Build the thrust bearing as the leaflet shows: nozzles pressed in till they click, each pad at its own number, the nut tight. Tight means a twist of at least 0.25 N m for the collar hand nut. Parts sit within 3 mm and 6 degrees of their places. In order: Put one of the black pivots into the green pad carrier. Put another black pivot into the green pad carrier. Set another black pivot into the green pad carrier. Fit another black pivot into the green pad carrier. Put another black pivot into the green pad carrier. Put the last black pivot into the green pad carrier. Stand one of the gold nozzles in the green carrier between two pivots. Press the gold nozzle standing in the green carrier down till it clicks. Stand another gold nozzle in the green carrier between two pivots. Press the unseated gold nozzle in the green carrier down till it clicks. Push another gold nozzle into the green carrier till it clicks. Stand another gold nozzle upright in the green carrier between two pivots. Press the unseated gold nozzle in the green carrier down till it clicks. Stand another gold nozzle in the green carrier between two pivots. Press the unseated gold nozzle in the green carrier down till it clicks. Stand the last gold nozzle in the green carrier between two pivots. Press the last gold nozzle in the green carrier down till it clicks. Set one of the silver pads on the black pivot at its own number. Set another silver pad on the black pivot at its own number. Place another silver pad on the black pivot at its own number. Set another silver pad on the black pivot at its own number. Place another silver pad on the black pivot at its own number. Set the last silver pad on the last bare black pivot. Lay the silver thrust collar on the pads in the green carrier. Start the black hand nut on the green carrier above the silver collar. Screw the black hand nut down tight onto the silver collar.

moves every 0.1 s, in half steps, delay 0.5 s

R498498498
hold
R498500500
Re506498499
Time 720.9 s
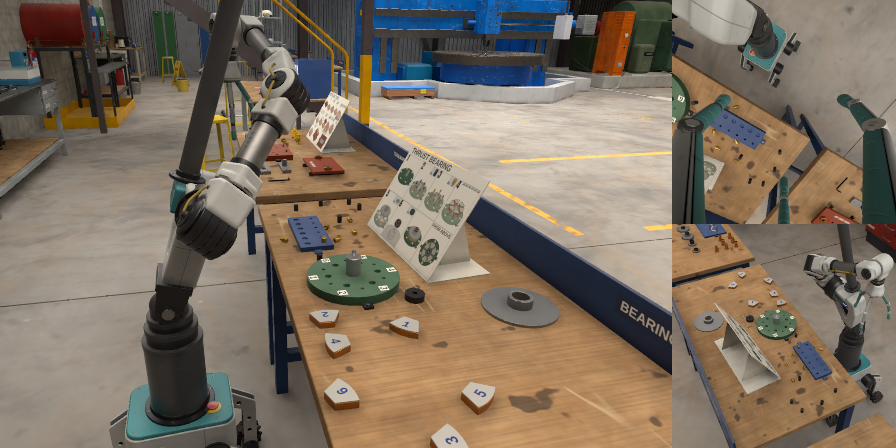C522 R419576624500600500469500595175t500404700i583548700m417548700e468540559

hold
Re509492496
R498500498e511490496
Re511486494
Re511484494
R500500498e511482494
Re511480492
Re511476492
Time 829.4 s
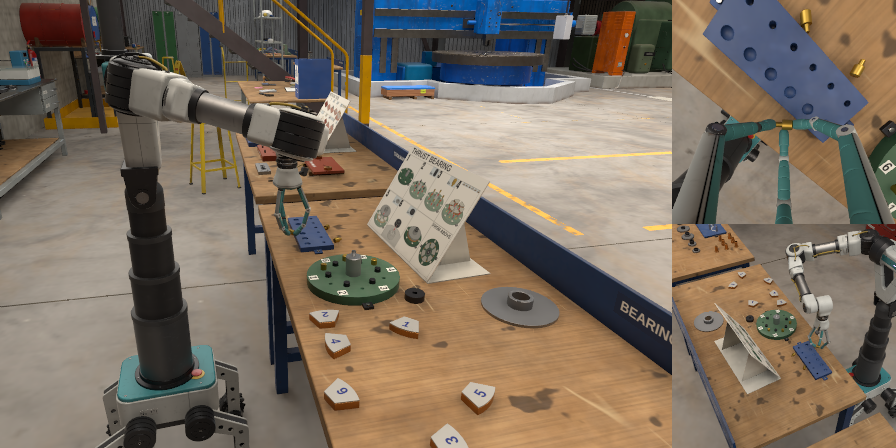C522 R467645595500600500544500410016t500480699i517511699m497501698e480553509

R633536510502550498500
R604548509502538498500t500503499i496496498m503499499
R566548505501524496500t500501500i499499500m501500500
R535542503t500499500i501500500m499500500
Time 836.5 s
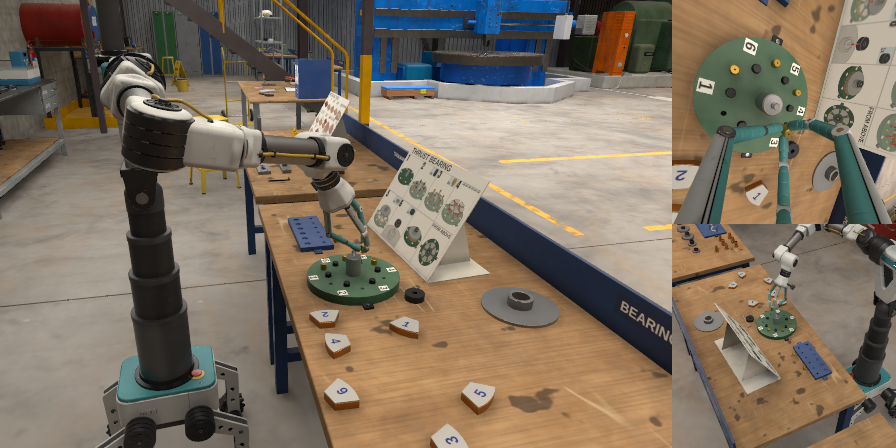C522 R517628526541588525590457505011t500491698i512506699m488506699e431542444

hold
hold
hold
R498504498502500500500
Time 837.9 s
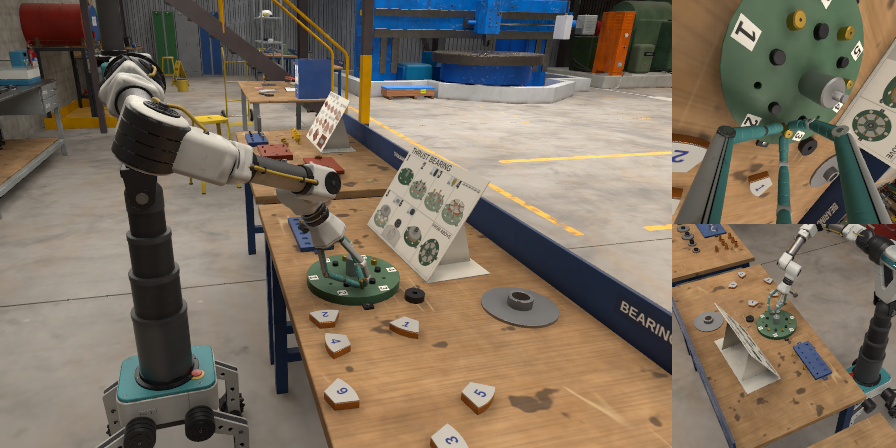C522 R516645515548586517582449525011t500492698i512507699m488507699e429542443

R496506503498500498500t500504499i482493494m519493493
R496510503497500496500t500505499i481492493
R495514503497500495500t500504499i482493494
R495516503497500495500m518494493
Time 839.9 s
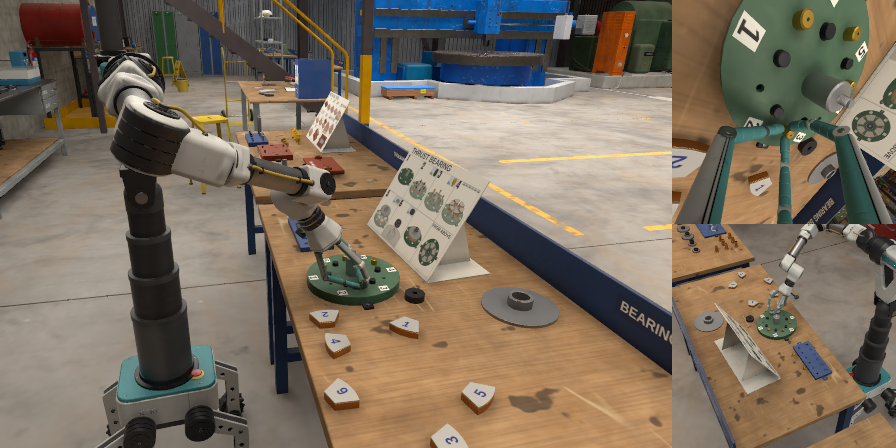C522 R516646515552584516580445526011t500494698i513508699m488509699e429543443

R517484511486500550500t500489502m495501501
R515480511483498557500t500490502i502501500
R515474511483498559500t500491502i499499500
R515466511485498554500t500495501
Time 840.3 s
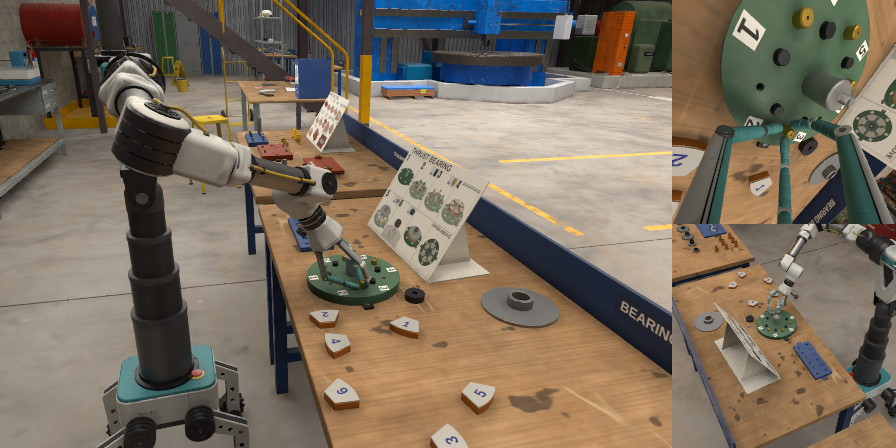C522 R516646515550585515581448526016t500491698i515509699m486510699e429543443

R513462512487500546500t500501500
R506468509490500533500
R501480506
hold
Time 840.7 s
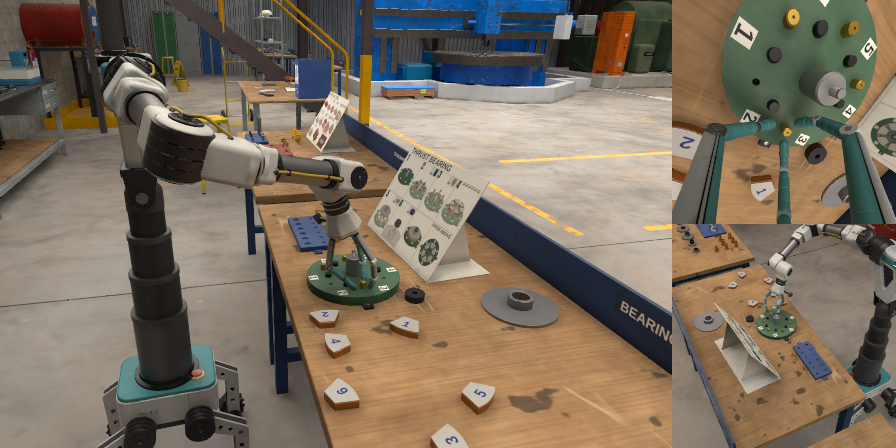C522 R518645515526596508592473529033t500478699i521512699m480511700e438548448

hold
hold
hold
Rt500505500i496498500m505497500
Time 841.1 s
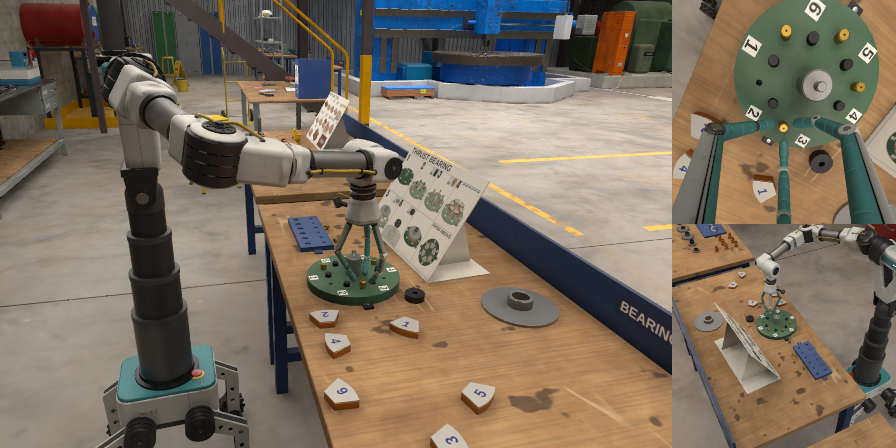C522 R518640516502600502595498530033t500477699i520511699m480511700e449552457

hold
R498498502t500505500i496498500m505497500
R498498502500502500500t500505500i496498500m505497500
R498500502t500505500i496498500m505497500
Rt500505500i496498500m505497500
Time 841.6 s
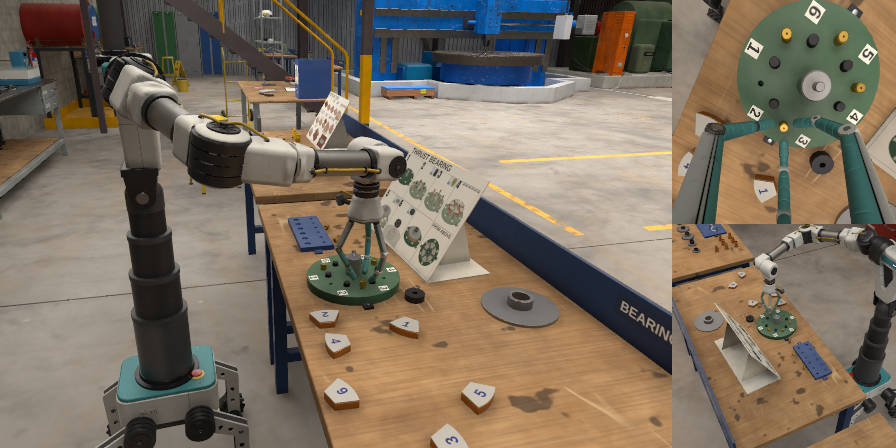C522 R518640516500600501595500530032t500477699i520511699m480511700e451553459

R498500500500502498500t500505500i496498500m505497500
Rt500505500i496498500m505497500
Rt500505500i496497500m505497500
R498498500500502500500t500505500i496497500m505497500
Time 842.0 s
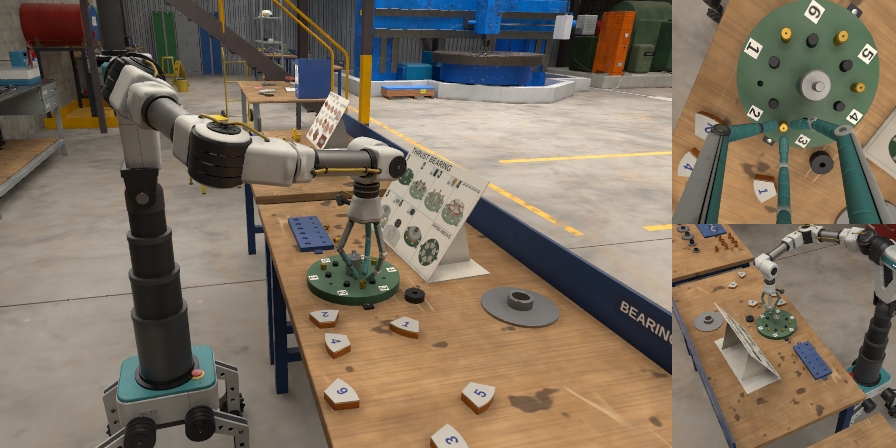C522 R518640516500600501595500530018t500485699i514508699m487507700e451553459

Rt500505500i496497500
R498500502t500505500i496498500
R498502502i495498500
R496504503t500504498i496498498m506496497
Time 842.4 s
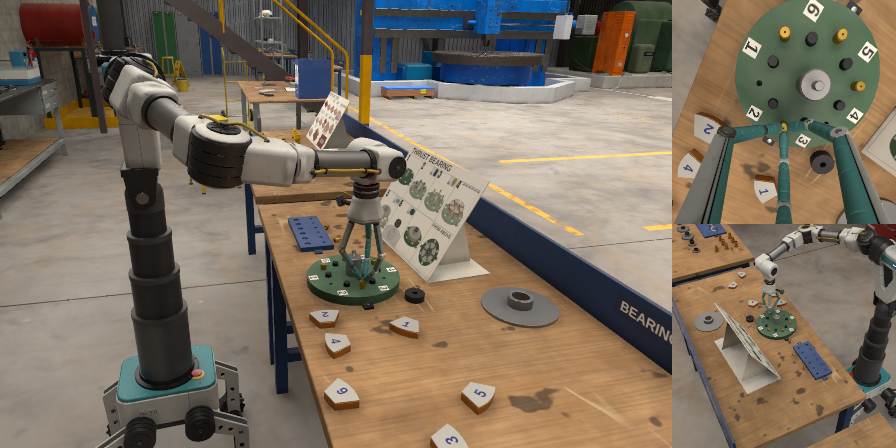C522 R519640516501600501596499529005t500491699i509506699m493504700e451553459

R496504501t500506497i493496497m508494496
R494506499t500510496i488493495m514492494
Rt500515494i483490492m519489491
hold
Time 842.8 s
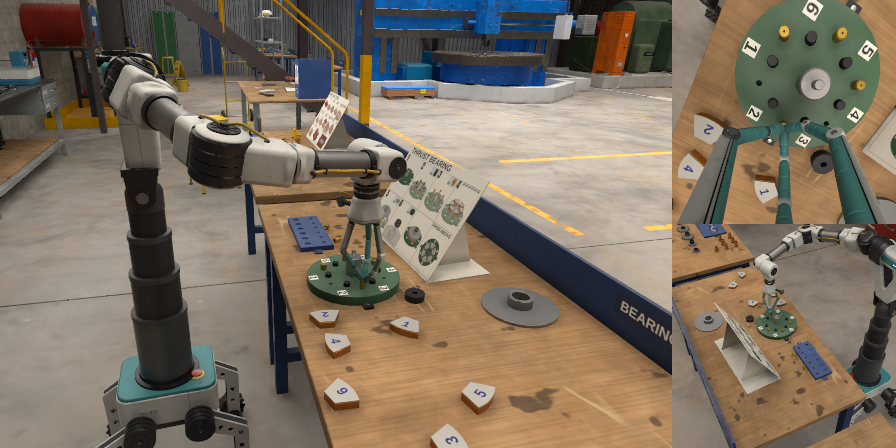C522 R519641516500600501596499528000t500495700i506504700m495503701e451553459

R494510501
R492518502t500513495
R492524502
R492530500
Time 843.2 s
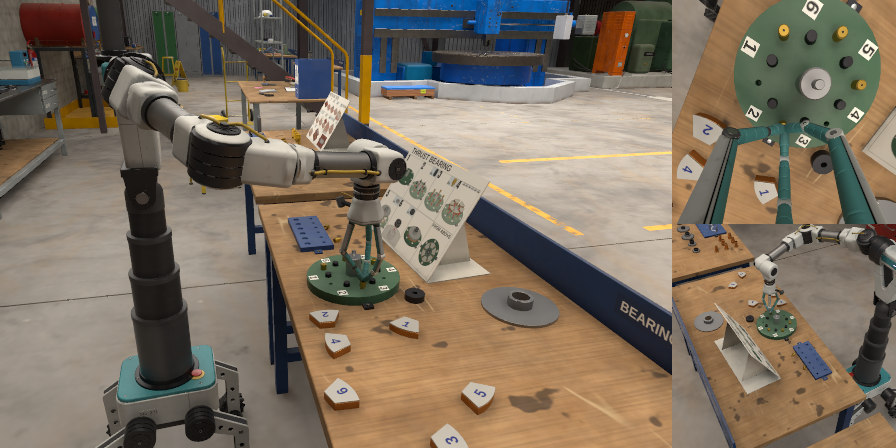C522 R519641516501600501596499528000t500496699i505503700m496503700e451553459

hold
R492528500
Rm517489493
hold
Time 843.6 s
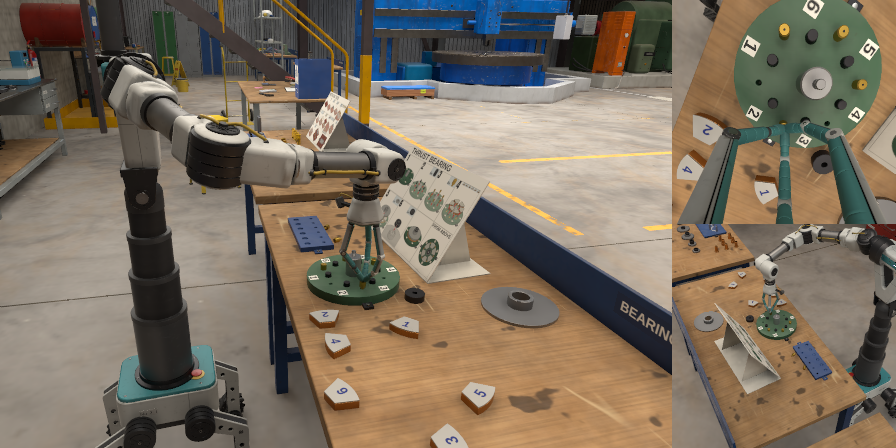C522 R519641516501600501596499528000t500496699i505503699m496503699e451553459

R494520501
hold
R494516501i485491493
R493494506t500506497i491495495m510493495
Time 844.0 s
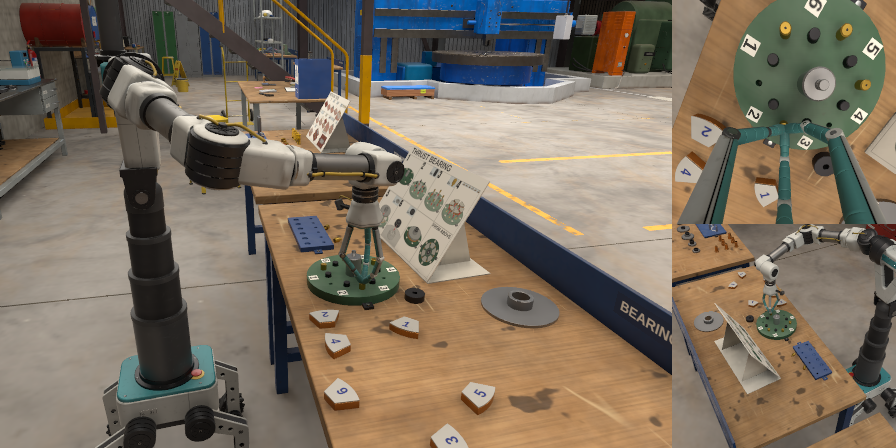C522 R518643516501600501596499528000t500496699i505503699m496503699e450554459

R493466514500502502500t500493500i503502499m496501499
R489434537503504504500t500484500i512506500m487506500
R487406566505506503500t500485501i512507501m487507501
R482414600507508505500
R479438629507508507500
R479464645510510508500
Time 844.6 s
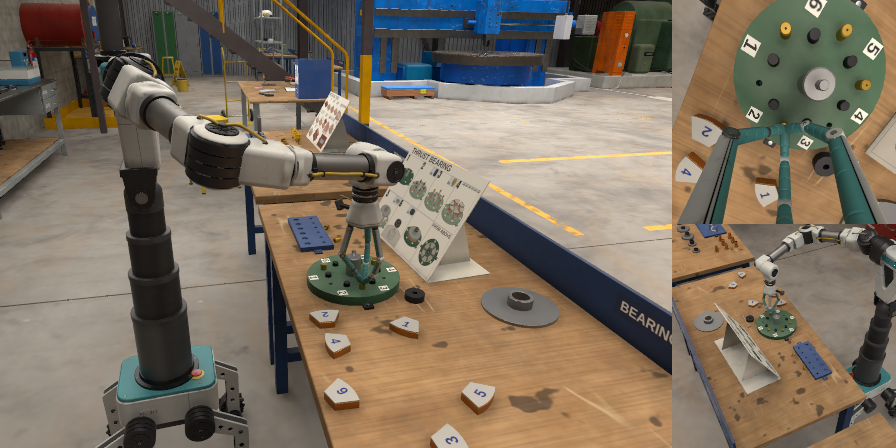C522 R518642516501600501596499528000t500496699i505503699m496504699e451554459

R476480654512512510500
R475490654512512510500
R475494656512512510500
R475496656512512510500
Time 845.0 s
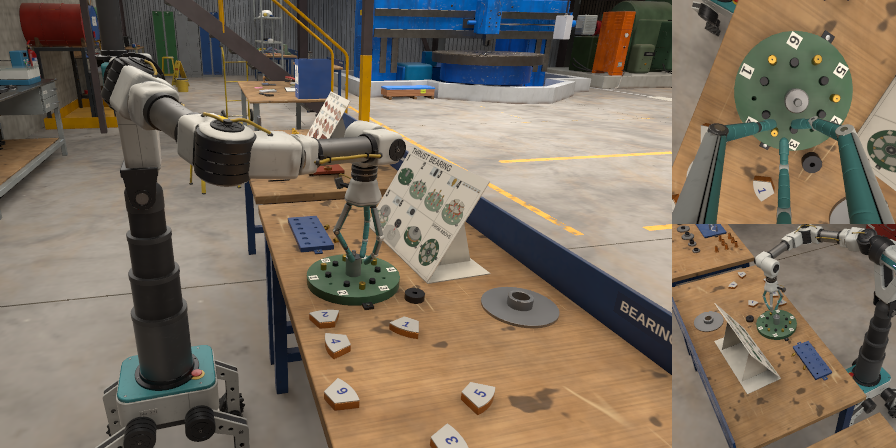C522 R516631526499600504597500525026t500480700i517510699m483510700e453552461

R477498656512512510500
R477504656512512510500
R476514654512512510500
R477534646510512508500
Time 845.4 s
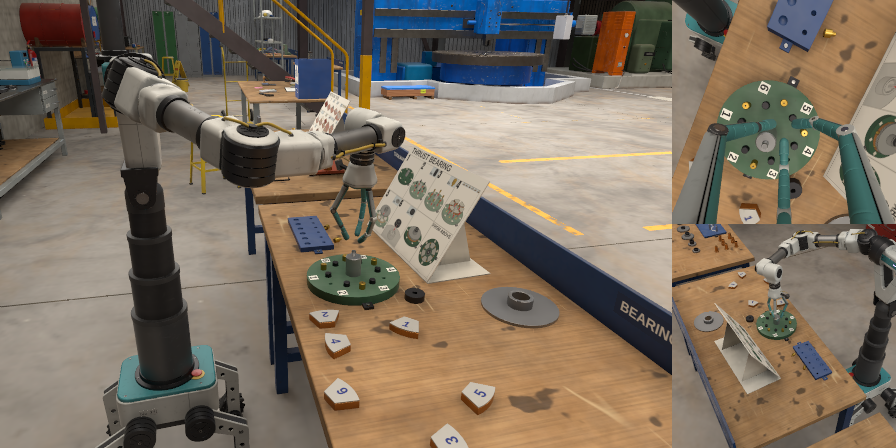C522 R513628550494599510598504519027t500480700i517510699m483510700e462556472

R480554631509510506500
R482564602507508505500
R486564572
R492544540
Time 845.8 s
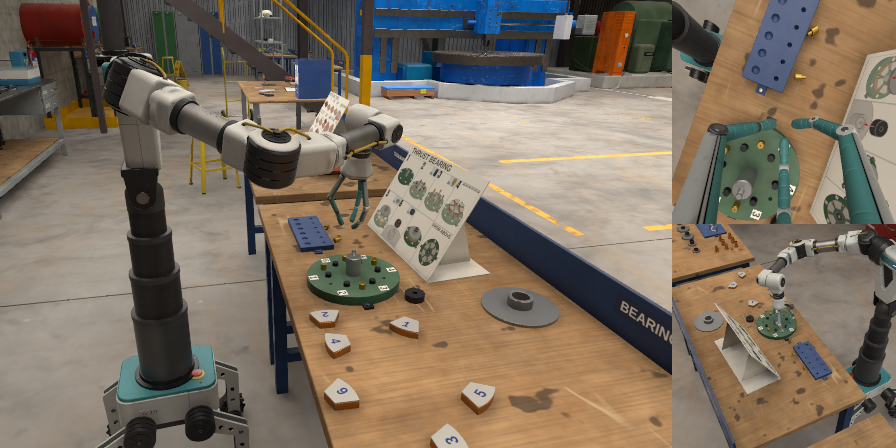C522 R510628575490598516599508513027t500480700i517510699m483510700e469561486

hold
R497508507
hold
hold
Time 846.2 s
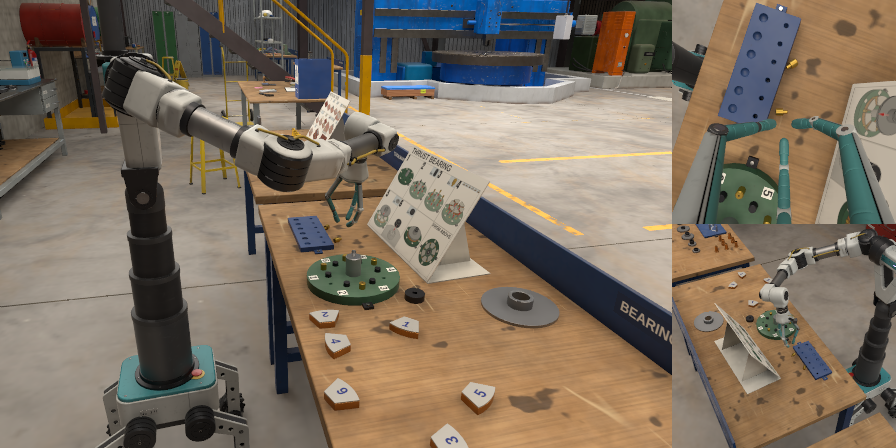C522 R507636595486597521599512508027t500480700i517510699m483510700e474567501

hold
R495508505500500502500
R493516507500498502500
R492526510
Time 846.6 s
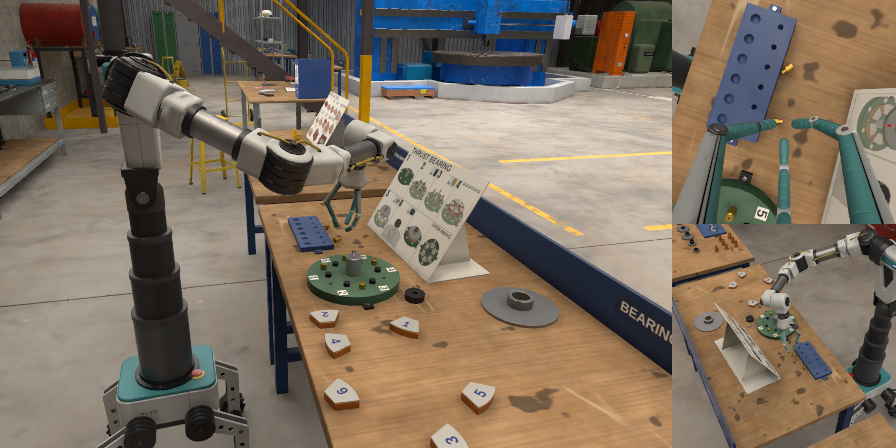C522 R506640598486597522599512508027t500480700i517510699m483510700e474570504

R492528510498496500500
R489530508
R489530508
R491532506
R495530505500498500500
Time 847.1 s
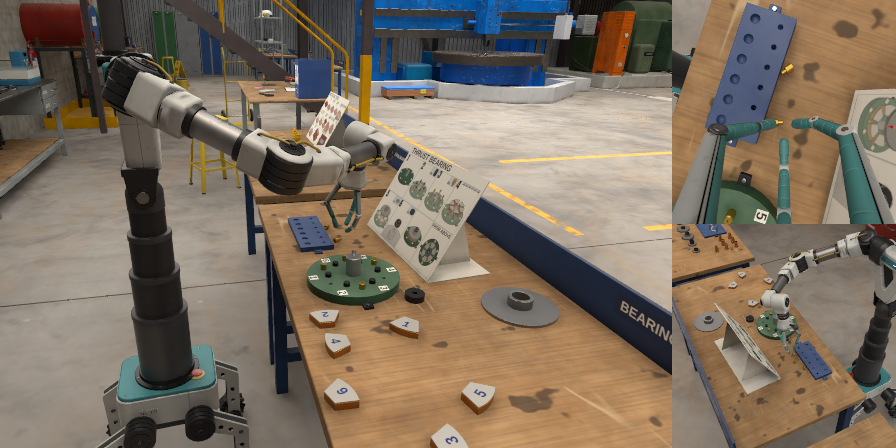C522 R506642599486596522599513508027t500480700i517510699m483510700e473571505

R496520503
R498510502
R500500498
R503496493
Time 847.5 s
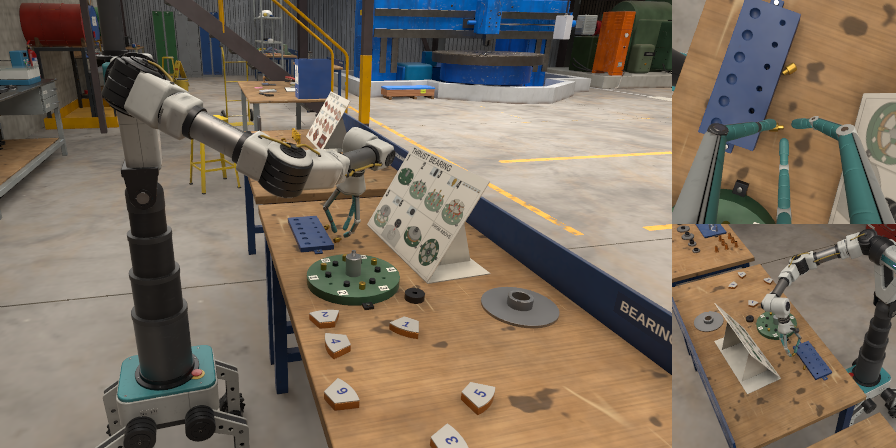C522 R505646600485597521599513509027t500480700i517510699m483510700e473572507

R506494489
R507492486
R509494486
R509494486
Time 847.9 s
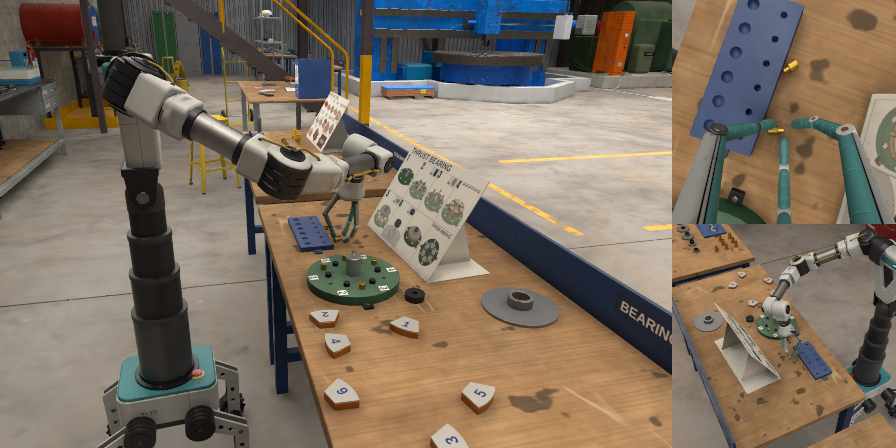C522 R505651601485597521599513510027t500480700i517510699m483510700e472574507

R509496486
R509496484
R509498484
R509500484
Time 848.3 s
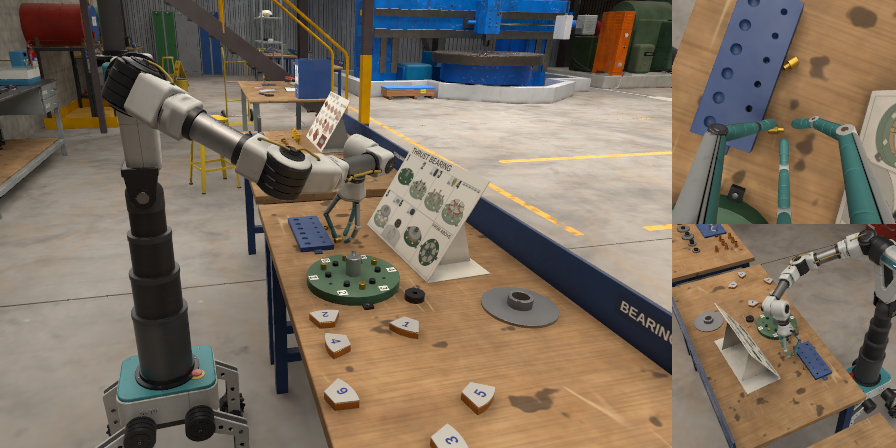C522 R506650599485597521599513510027t500480700i517510699m483510700e472574507

R509502484
R507502486
R506492489
R505482493
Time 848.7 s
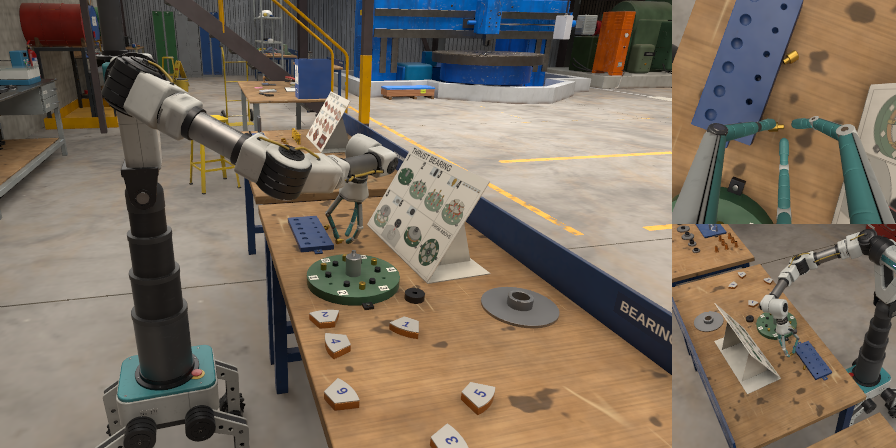C522 R507650597485596521599513510027t500479700i517510699m483510700e472573505

R501480496
hold
hold
hold
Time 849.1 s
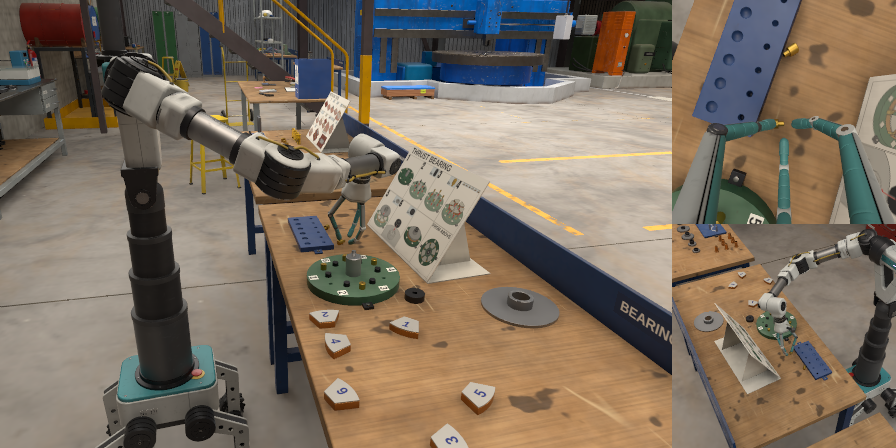C522 R509649594485596521599513510027t500479699i517510699m483510700e472573504

hold
R493482506491514498500t500499500i501501500m499501500
R489466508483530495500
R483460516472548492500
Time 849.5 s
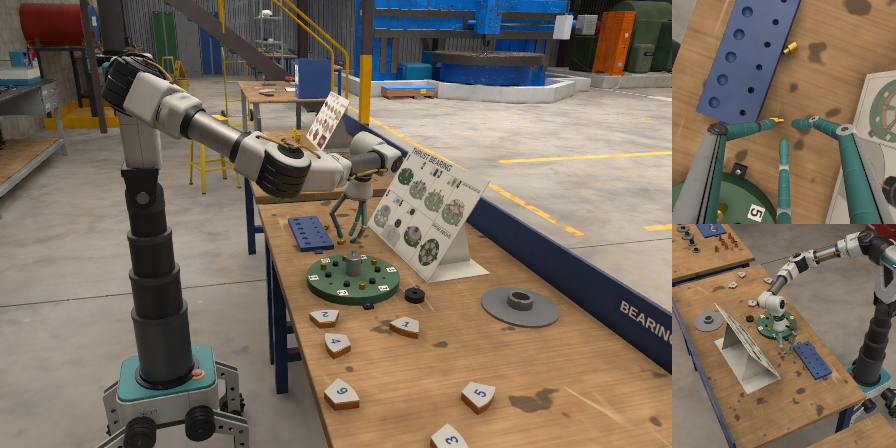C522 R510647593485597521599513510027t500479700i517510699m483510700e472572503

R477468519467560488500m499500500
R474488522467562486500
R475506519471558486500
R482512514479542488500
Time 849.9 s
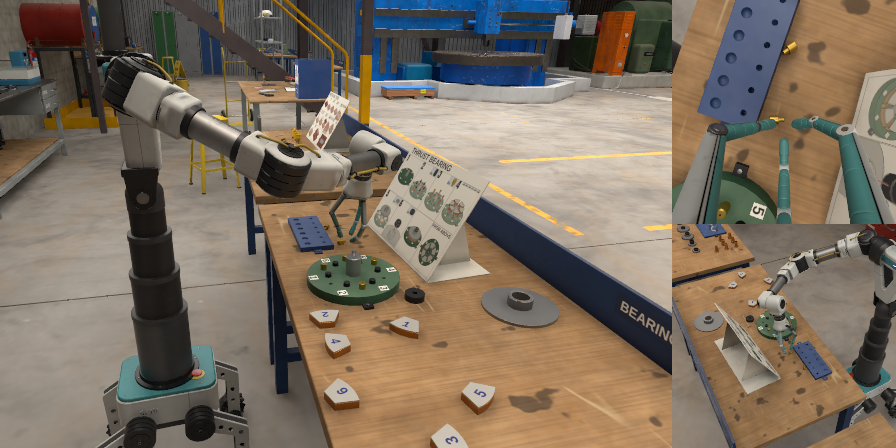C522 R510646593486597520599513507028t500479700i518510699m482510700e473571503

hold
hold
hold
hold
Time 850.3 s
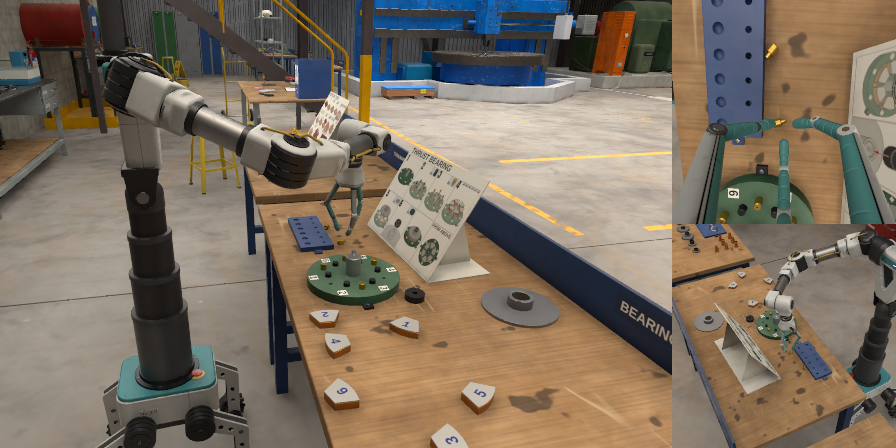C522 R507642595495600506597506476030t500478700i518511699m481511700e475567508

hold
R496514501500504500500
R498530500500506500500
R498544500
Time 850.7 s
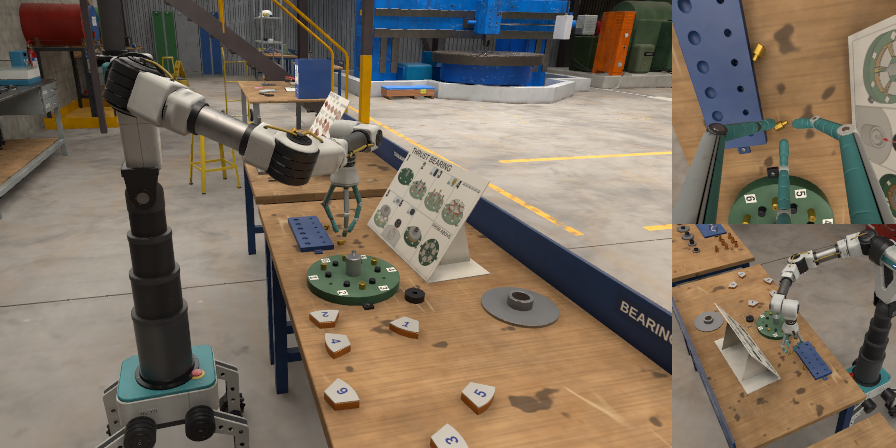C522 R506644595500600500592500462030t500478700i518511699m481511700e476567512

R498544500t500503500i498498500m503498500
R496534501t500506500i496497500m505497500
Rm505497500
Rt500506500i496498500m505497500
Rt500506500i496498500m505497500
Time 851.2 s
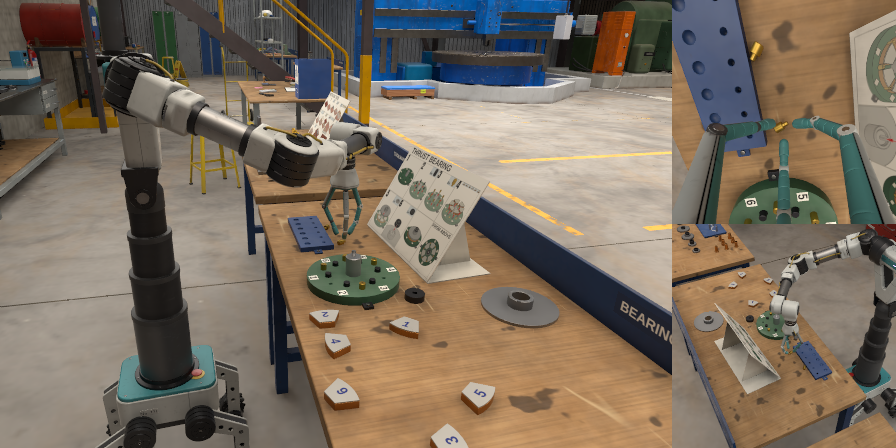C522 R506647595500600500592500460030t500478700i518511699m481511700e476568512

Rt500501500i496498500m501499500
Ri496498500
Rt500504499i499499500m504497499
Rt500509498i495497498m510494497
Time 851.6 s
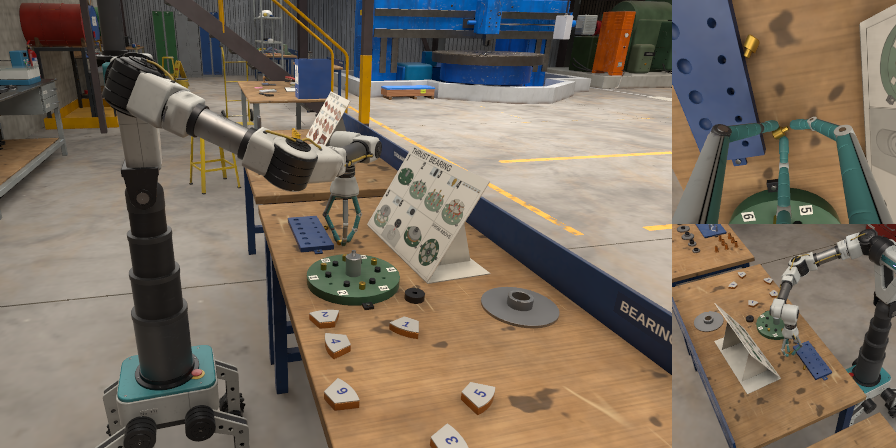C522 R506652595500600500591500459020t500484700i515508699m486508700e475571513

Rm509495497
Rt500507498
Ri494497498m507493497
hold
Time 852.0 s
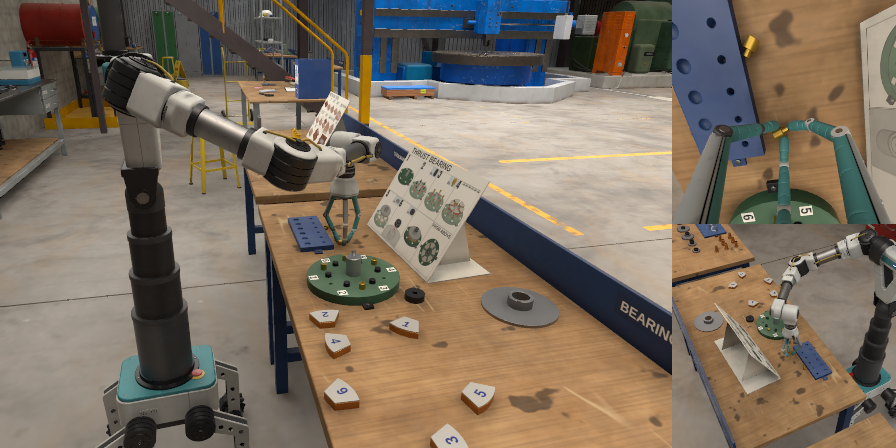C522 R506652595500600500591500459016t500485700i511507700m487508700e475571513

R500492500500502500500
R507470494500516500500
R520444486500534500500m508493497
R539436470500566500500i494496497
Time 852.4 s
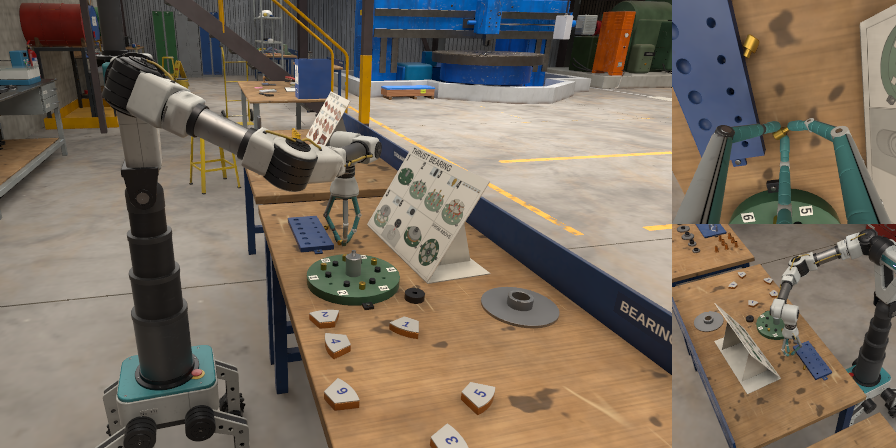C522 R506652595500600500591500459014t500487700i511506700m488508700e475571513

R556448456500592500500
R561490451500604500500
R557530451500600500500t500505498i496498498m506495497
R542550465500572498500t500502499i499499499m502498499
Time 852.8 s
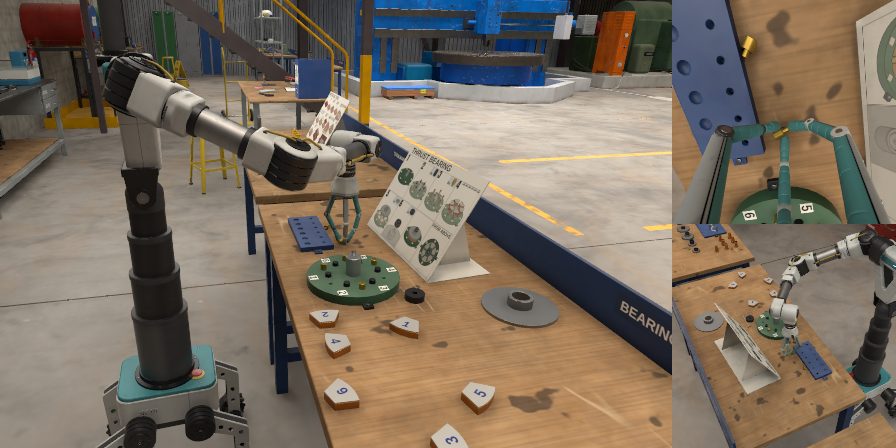C522 R507650595500600500590500456014t500487700i511507699m488508700e475570512

R524550479500544498500t500499500i501500500m499500500
R511532492t500499500i501501500m499501500
Rt500498500i502501500m498501500
Rt500498500i502501500m498501500
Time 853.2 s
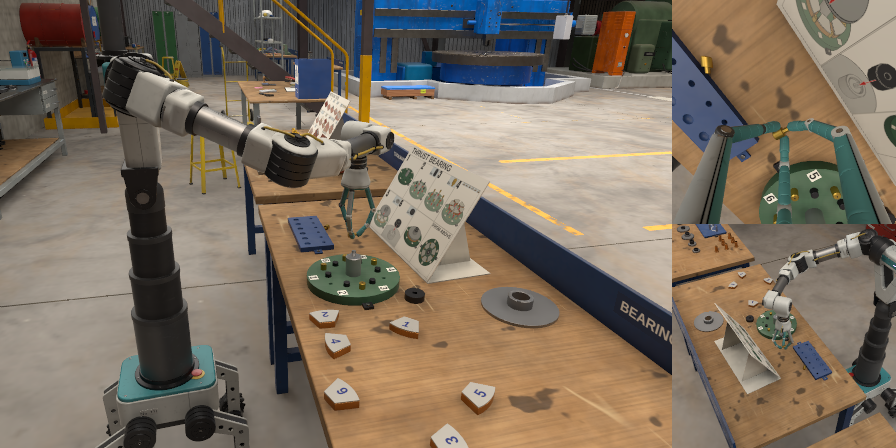C522 R515644589499600500561500421014t500487700i511506699m488508700e476567509

Rt500494500i505503501m496502500
Rt500494500i505503501m495502500
Rm497501499
hold
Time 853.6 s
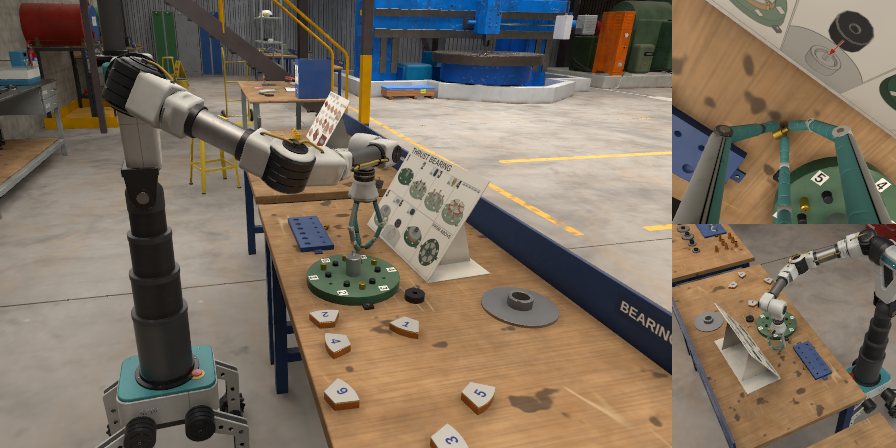C522 R520652585500600500539500408017t500485700i512507699m486509700e474570508

hold
R495480503498500490500t500502500i499500500m501499500
R490466502496500480500
R486458503495500464500
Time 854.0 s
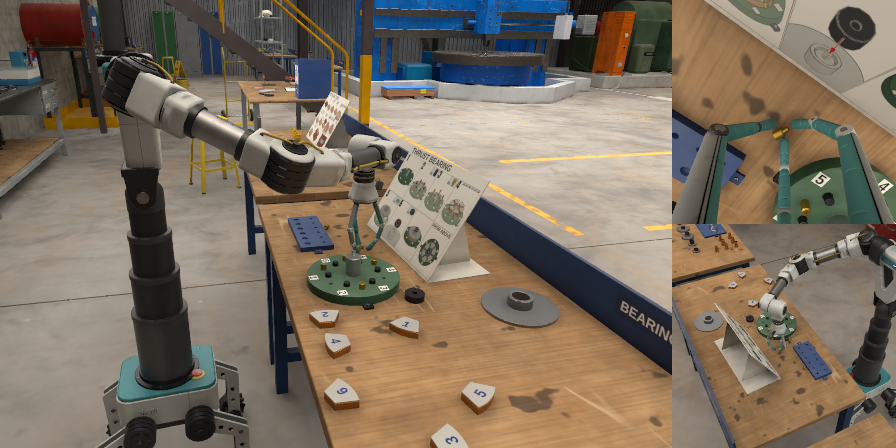C522 R520652585500600500538500408028t500479700i517510700m482511700e474571508

R482462502492500451500
R480468502492500440500
R480472504493500436500
R480476504493500434500
R479480506493500434500
